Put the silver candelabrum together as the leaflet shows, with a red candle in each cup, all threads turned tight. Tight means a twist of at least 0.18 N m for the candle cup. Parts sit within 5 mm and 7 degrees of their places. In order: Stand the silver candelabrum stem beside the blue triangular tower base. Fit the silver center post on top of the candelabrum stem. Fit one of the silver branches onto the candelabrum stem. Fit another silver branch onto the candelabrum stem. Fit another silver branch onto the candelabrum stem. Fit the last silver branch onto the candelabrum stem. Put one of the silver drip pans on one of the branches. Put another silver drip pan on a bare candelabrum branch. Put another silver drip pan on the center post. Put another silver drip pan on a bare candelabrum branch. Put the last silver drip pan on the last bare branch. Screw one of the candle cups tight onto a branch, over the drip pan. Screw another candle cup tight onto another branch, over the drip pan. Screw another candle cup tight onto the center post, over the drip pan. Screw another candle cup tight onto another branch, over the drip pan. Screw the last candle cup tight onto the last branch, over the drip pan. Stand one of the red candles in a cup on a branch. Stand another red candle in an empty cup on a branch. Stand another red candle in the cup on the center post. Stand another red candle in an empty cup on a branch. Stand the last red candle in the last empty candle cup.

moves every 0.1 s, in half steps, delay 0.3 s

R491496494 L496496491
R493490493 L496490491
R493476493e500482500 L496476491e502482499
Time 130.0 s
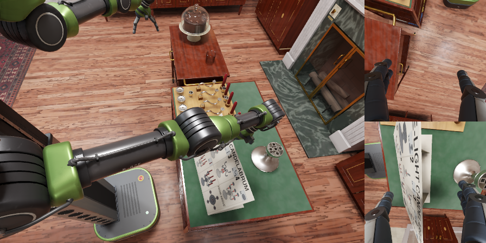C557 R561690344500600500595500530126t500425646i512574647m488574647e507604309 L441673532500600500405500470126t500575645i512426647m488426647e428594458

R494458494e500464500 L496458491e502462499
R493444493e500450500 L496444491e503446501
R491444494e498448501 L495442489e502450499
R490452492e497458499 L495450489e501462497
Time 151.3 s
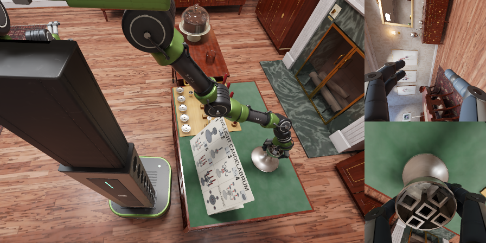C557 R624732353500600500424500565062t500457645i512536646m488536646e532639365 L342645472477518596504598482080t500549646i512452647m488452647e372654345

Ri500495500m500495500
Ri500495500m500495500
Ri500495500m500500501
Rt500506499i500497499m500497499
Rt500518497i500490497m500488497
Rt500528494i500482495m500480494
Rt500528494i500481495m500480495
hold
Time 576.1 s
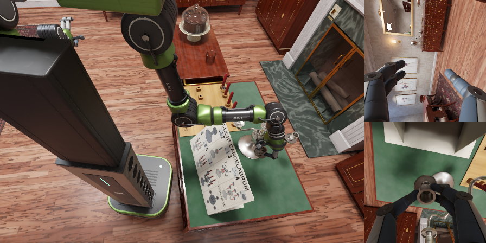C557 R596699340502600504473497596020t500482644i512518646m488517646e505653361 L355645483487518598502598482080t500549646i512452647m488452647e372654353

R498496497499560503500t500501500i500499500m500499500
R499498498498494501500t500499500i500501500m500501500
R499498498499434498500i500501500m500501500
R498498501499392498500
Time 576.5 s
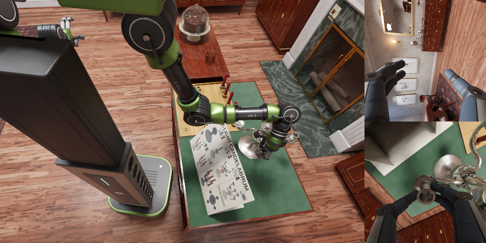C557 R596699340503600503535496593021t500481644i512519646m488518646e515649360 L355645483487518598502598482080t500549646i512452647m488452647e372654353

R498498501498372497500
R498498501497364495500
R498498501496362493500
R498498501497362492500t500501499
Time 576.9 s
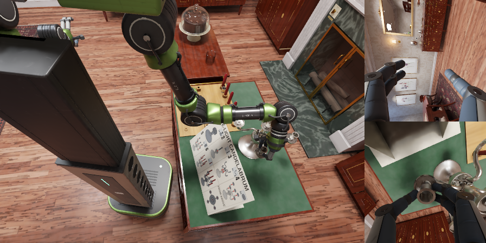C557 R596699340501600504489496599024t500479644i512521646m488519646e508652361 L355645483487518597502598482080t500549646i512452647m488452647e372654354

R498498501497362492500m500499499
R500496500497392492500t500502500i500497499m500497499
R502496499498442494500t500512497i500490497m500489497
R501498497501506497500t500521492i500482494m500482494
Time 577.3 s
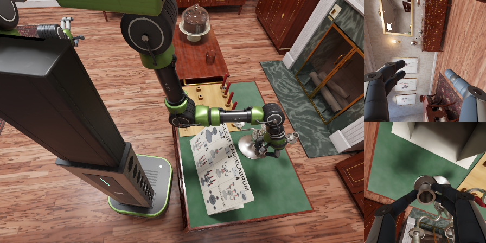C557 R596699341500600504422498562024t500479644i512521646m488519646e497654360 L355645483487518598502598482080t500549646i512452647m488452647e372654354

R499498496503566501500t500521491i500482494
R498498497502606503500t500514495i500488496m500487496
R498498497502628503500t500511496i500491497m500490497
R498498497502636503500t500509497i500492497m500491497
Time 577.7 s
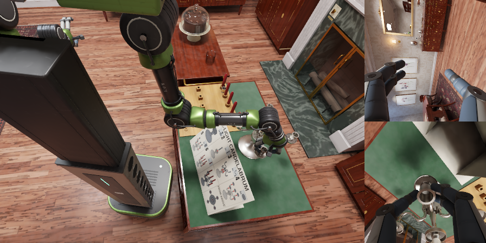C557 R596699341501600504415499552020t500481644i512518646m488517646e496655360 L355645483487518598502598482080t500549646i512452647m488452647e372654353

R499498496499638503500
R499498496501638504500t500510496i500491497
R498498497501638504500t500512496i500490497m500490496
R498496497501610504500t500506498i500495498m500495498
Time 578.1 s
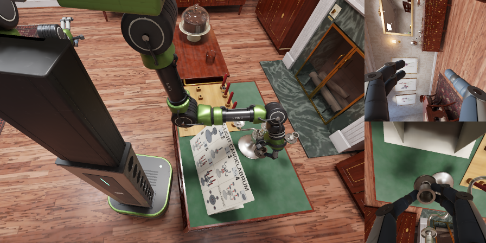C557 R596699340502600505473496596020t500481644i512519646m488517646e504653361 L355645483487518598502598482080t500549646i512452647m488452647e372654353

R498496497499560503500t500500501i500500501m500500501
R499498498499494503500t500498500i500501500m500501500
R499498498500434500500i500501500
R498498501498392497500
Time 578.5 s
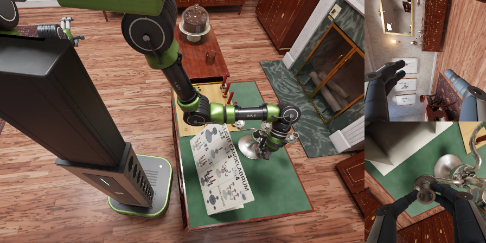C557 R596699340503600503535496593022t500480644i512520646m488518646e515649360 L355645483487518598502598482080t500549646i512452647m488452647e372654353

R497498499497372495500
R498498501497364495500t500501500
R498498501497362495500
R500498500496362493500
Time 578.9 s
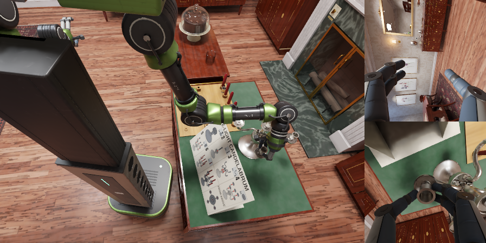C557 R596699340502600504489496599025t500479644i512521646m488519646e508652361 L355645483487518597502598482080t500549646i512452647m488452647e372654354

R500498500497362492500
R499496498497390492500t500502500i500497500m500497500
R501496497500442493500t500512496i500489497m500490497
R499498498499506496500t500521491i500482493m500482493
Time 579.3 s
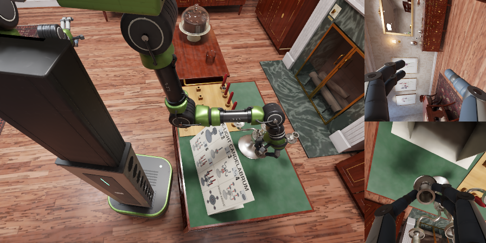C557 R596699341500600503422498562025t500479644i512521646m488519646e497654360 L355645483487518598502598482080t500549646i512452647m488452647e372654354

R499498498502566499500t500522490i500482493m500482492
R498498497502606503500t500520492i500483494m500483494
R499496496502628503500t500514495i500488496m500488496
R499498496502636503500t500511497i500490497m500490497
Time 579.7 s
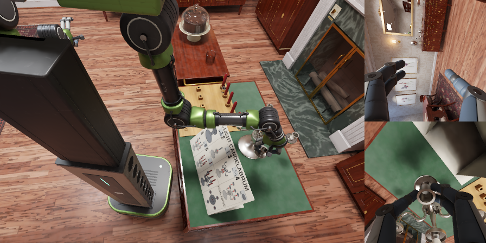C557 R596699341501600503415499552020t500481644i512519646m488517646e496655360 L355645483487518597502598482080t500549646i512452647m488452647e372654353

R499496496499638503500
R498496497501638504500t500513495i500489496m500489496
R498498497501638504500t500514495i500488496m500488496
R498498497501614504500
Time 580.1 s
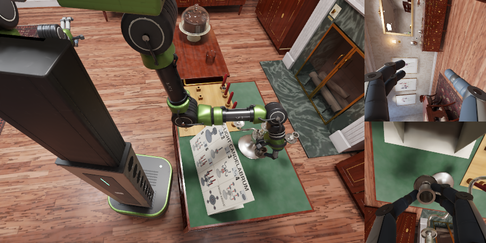C557 R596699340502600504473496596021t500481644i512519646m488517646e505652361 L355645483487518598502598482080t500549646i512452647m488452647e372654353

R498496497501572504500t500513495i500489496m500489496
R498496497499534503500t500512496i500489497
hold
Rm500490497
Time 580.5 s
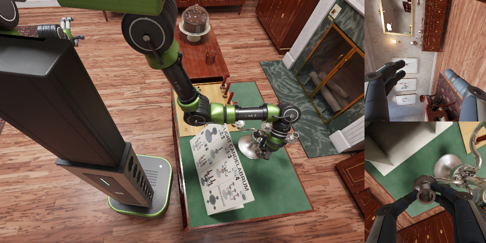C557 R596699340502600503537496593020t500481644i512519646m488517646e515649360 L355645483487518598502598482080t500549646i512452647m488452647e372654353

R496498498t500511496i500489497
Rt500508497i500492497m500492497
R497498499502490499500t500503499i500497499m500497499
R499498498502476499500t500499500i500501500m500501500
R499498498501440497500t500498500i500501500m500501500
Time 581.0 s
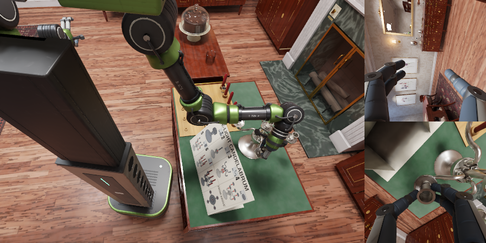C557 R596699340502600503542497591021t500481644i512519646m488517646e516648360 L355646483487518597502598482080t500549646i512452647m488452647e372654354

R499498498498404497500i500501500
R498498501498378497500
R498498501497368495500
R498498501497364495500
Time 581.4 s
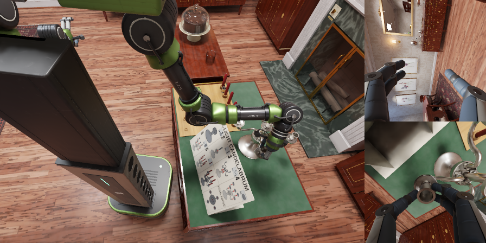C557 R596699340502600504524496597025t500479644i512522647m488519646e512650360 L355645483487518598502598482080t500549646i512452647m488452647e372654354

R497498499496362493500
R499498498497362492500
R500498500497370492500t500497501i500497500
Rt500507498i500493498m500493498
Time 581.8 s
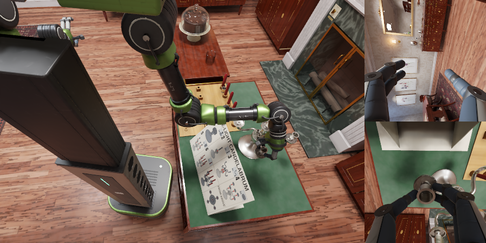C557 R596699341500600504452497588025t500478644i512522646m488519646e501653360 L355646483487518597502598482080t500549646i512452647m488452647e372654354

R502496499498472494500t500518493i500486495m500485494
R499498498501538497500t500525489i500481492m500480492
R498498497503588501500t500518493i500485495m500485494
R498498497502620503500t500516494
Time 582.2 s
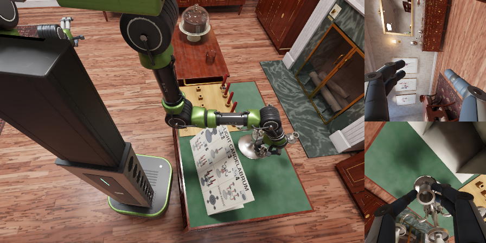C557 R596699341501600503409499542023t500479644i512519646m488518646e495655360 L355645483487518598502598482080t500549646i512452647m488452647e372654353

R499496496502632503500t500515494i500486495m500486495
R499496496501636504500t500514495i500487496
R499496496501638504500t500516494i500486495
R498496497501638504500m500485495
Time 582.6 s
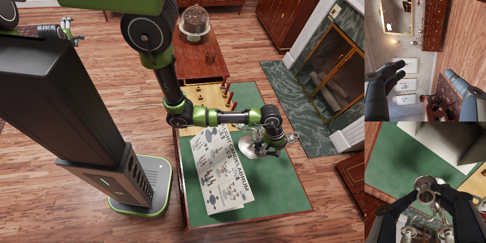C557 R596699341501600504438497578020t500481644i512518646m488517646e500654360 L355645483487518598502598482080t500549646i512452647m488452647e372654353

R498496497501630504500t500512496i500489497m500489497
R498496497499586503500t500504499i500496499m500496499
R498498497499530503500t500499500i500501500m500501500
R498498497500462500500
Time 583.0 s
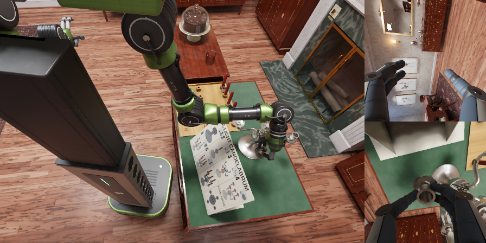C557 R596699340502600504511496599020t500481644i512519646m488517646e512650360 L355645483487518598502598482080t500549646i512452647m488452647e372654353

R499498498499410498500
R497498499498380497500
R498498501497366495500
R498498501496362493500
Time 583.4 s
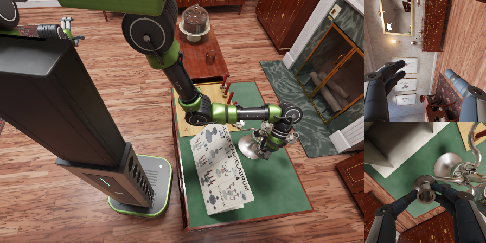C557 R596699340502600504524496597024t500479644i512521646m488518646e512650360 L355645483487518598502598482080t500549646i512452647m488452647e372654353

R498498501496362493500
R497498499497362492500m500499499
R500498500497370492500t500497501i500498500m500501500
Rt500507498i500494498m500494498
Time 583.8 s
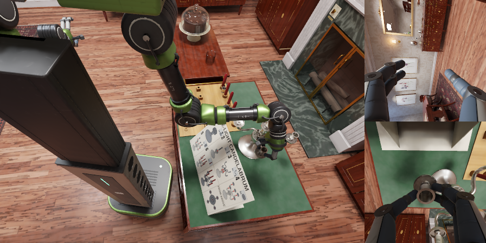C557 R596699341501600504452497588024t500479644i512521646m488518646e501654360 L355645483487518597502598482080t500549646i512452647m488452647e372654354

R501496497498470494500t500517494i500487496m500485495
R499496498501538497500t500521492i500484494m500483494
R498498497503588501500t500514495i500488496m500487496
R498498497502620503500
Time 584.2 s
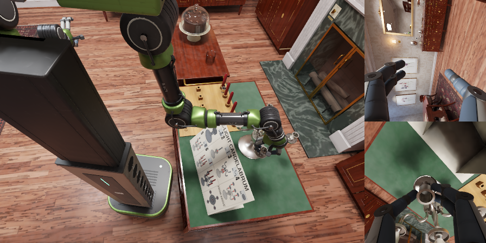C557 R596699341501600503409499542022t500479644i512519646m488517646e495655360 L355645483487518598502598482080t500549646i512452647m488452647e372654353

R499498496502632503500t500512496i500490497m500488496
R499496496501636504500t500511496m500489496
R499496496501638504500t500512496m500488496
R498496497501638504500t500513495i500489496m500487495
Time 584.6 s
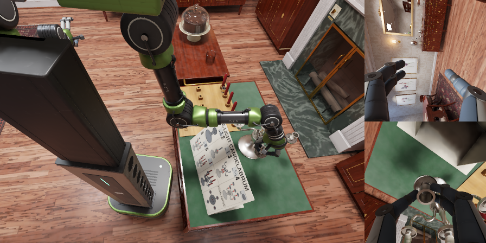C557 R596699341501600504438497579020t500481644i512518645m488517646e500654360 L355645483487518598502598482080t500549646i512452647m488452647e372654353

R498498497501630504500t500510496i500491497m500490496
Rt500504499i500497499m500496499
R498496497499530503500t500499500i500501500m500501500
R498496497500462500500t500499500i500501500m500501500
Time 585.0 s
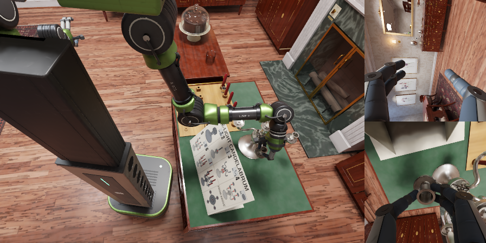C557 R596699340502600504511496599020t500480644i512518646m488517646e512650360 L355646483487518598502598482080t500549646i512452647m488452647e372654353

R499498498499412498500
R497498499498380497500
R498498501497366495500
R498498501496362493500
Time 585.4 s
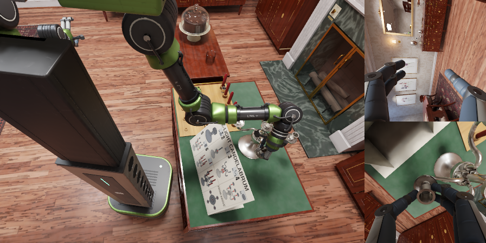C557 R596699340502600504524496597024t500479644i512521646m488519646e512650360 L355645483487518598502598482080t500549646i512452647m488452647e372654353

R498498501496362493500
R497498499497362492500
R500498500497370492500t500497501i500498500m500501500
Rt500507498i500494498m500494498
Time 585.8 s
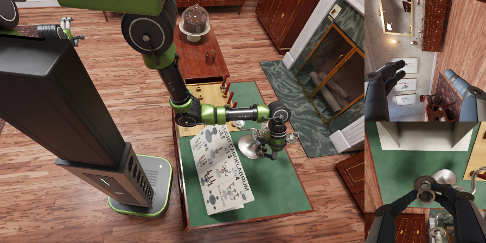C557 R596699341501600504452497587024t500478644i512520646m488519646e501654360 L355646483487518597502598482080t500549646i512452647m488452647e372654354

R501498497498472494500t500517494i500487496m500486495
R499498498502538499500t500521492i500484495m500483494
R498498497503588501500t500518492
R498496497502618503500t500518493i500485495m500484494
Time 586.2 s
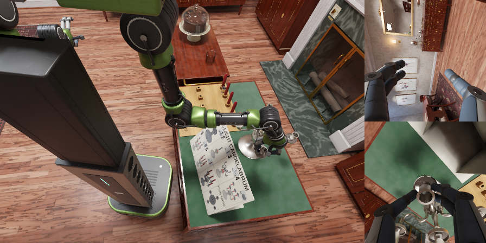C557 R596699341501600503409500542022t500479644i512518645m488518646e495655360 L355645483487518598502598482080t500549646i512452647m488452647e372654353

R499498496502632503500t500517494i500486495m500485495
R499496496501638504500t500516494i500487495
R499496496501638504500
R498496497501638504500t500515495i500488496m500486495
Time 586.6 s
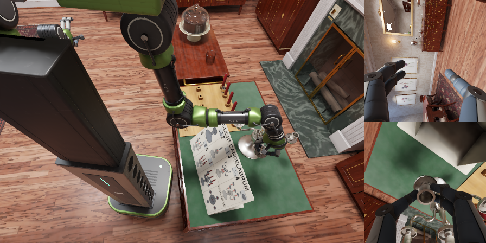C557 R596699341501600504438497578020t500481644i512517646m488517646e500654360 L355645483487518598502598482080t500549646i512452647m488452647e372654353

R498498497501630504500t500511496i500491497m500490496
Rt500504499i500497499m500496499
R498496497499530503500t500499500i500501500m500501500
R499498498498462501500t500499500i500501500m500501500
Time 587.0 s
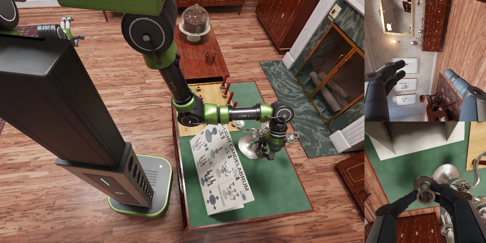C557 R596699340503600504511496599020t500481644i512517646m488517646e512650360 L355646483487518598502598482080t500549646i512452647m488452647e372654353

R499498498499410498500
R497498499498380497500
R497498499497368495500
R497498499497364495500
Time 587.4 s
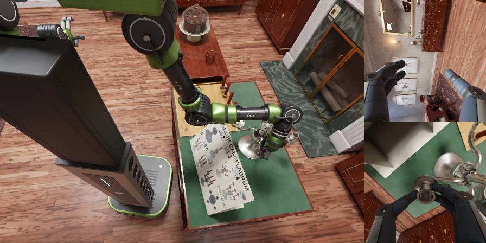C557 R596699340502600503524496597024t500479644i512520646m488519646e512650360 L355645483487518598502598482080t500549646i512452647m488452647e372654353

R498498501496362493500
R498498501497362492500t500501499
R500498500497370492500t500502500i500498500m500498500
Rt500512496i500490497m500490497
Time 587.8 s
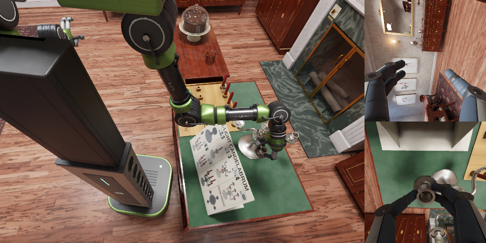C557 R596699340500600504452497588024t500478644i512520646m488519646e501654360 L355646483487518597502598482080t500549646i512452647m488452647e372654354

R501496497498472494500t500521492i500483494m500482494
R499496498501538497500t500523490i500481493m500481492
R499498498503588501500t500521491
R499498498504618502500t500518493i500485495m500483494
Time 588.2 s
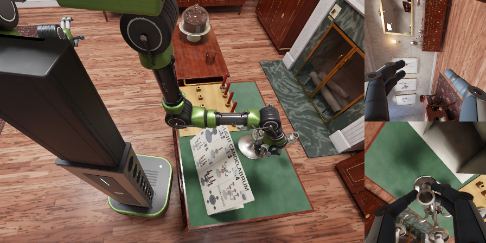C557 R596699341501600503409499542021t500480644i512518646m488518646e495655360 L355645483487518598502598482080t500549646i512452647m488452647e372654353

R499498496502632503500t500515495i500488496m500487496
R499496496501638504500m500486495
R499498496501640504500t500514495m500487495
R498498497501640504500t500513495i500489496
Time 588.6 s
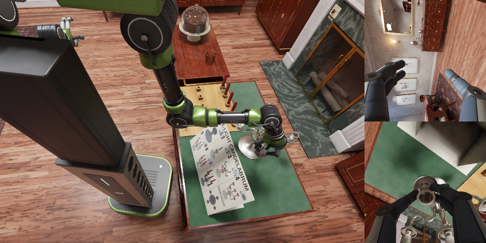C557 R596699341501600504437498578020t500481644i512518646m488517646e500654360 L355645483487518598502598482080t500549646i512452647m488452647e372654353

R498496497501632504500t500512496i500490497m500489496
R498496497499596506500t500511496
Ri500491497
R496496498499522503500
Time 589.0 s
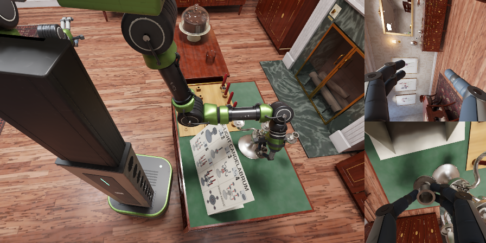C557 R596699340503600504511495599020t500480644i512518646m488517646e512650360 L355645483487518598502598482080t500549646i512452647m488452647e372654353

R496496498m500490497
Rt500510497
hold
R496498498500496500500t500505498i500495498m500495498
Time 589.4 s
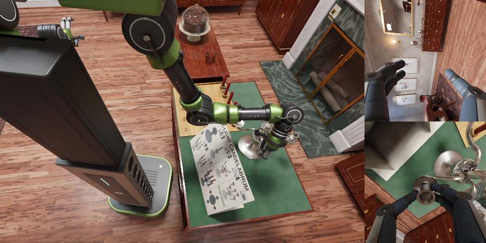C557 R596699340502600503542497591021t500480644i512518646m488518646e516648360 L355645483487518598502598482080t500549646i512452647m488452647e372654353

R498498497500486500500t500500499i500499500m500499500
R498498497499460498500t500499500i500501500m500501500
R499498498499422498500t500499500i500501500m500501500
R497498499498390497500
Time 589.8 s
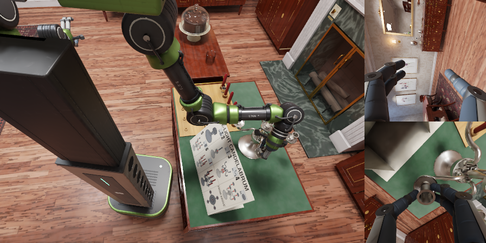C557 R596699340502600503540496592022t500480644i512519646m488519647e516648360 L355645483487518597502598482080t500549646i512452647m488452647e372654354

R498498501497372495500
R498498501497364495500
R498498501496362493500
R500498500497362492500
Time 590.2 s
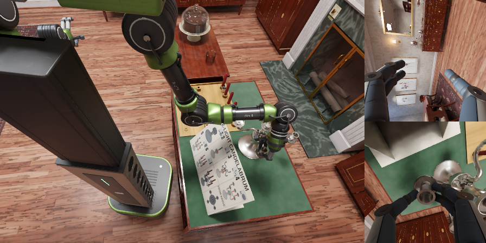C557 R596699340501600504489496599025t500478644i512520646m488520647e508652361 L355645483487518598502598482080t500549646i512452647m488452647e372654354

R500498500497362492500
R500496500497392492500t500502500i500497499m500496499
R502496499498442494500t500513496i500489497m500488496
R499498498501506497500t500522491i500482493m500481492
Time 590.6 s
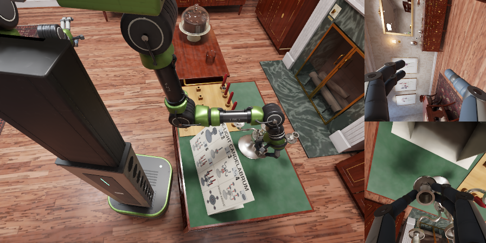C557 R596699341500600504421498562026t500478644i512520646m488520647e497654360 L355645483487518598502598482080t500549646i512452647m488452647e372654353

R499498498503566501500t500522490i500482493m500482492
R498498497502606503500t500520492i500483494m500483494
R499496496502628503500t500517493i500485495m500484495
R499498496499636503500t500516494i500486495m500485495
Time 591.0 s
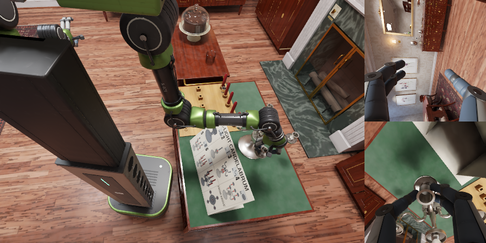C557 R596699341501600504415499552020t500481644i512517645m488517646e496655360 L355645483487518598502598482080t500549646i512452647m488452647e372654353

R499496496499640503500t500515495i500487496m500486495
R498496497501640504500t500514495i500488496m500487495
R498496497501640504500t500513496i500489497m500488496
R498496497501610504500t500507498i500494498m500494498
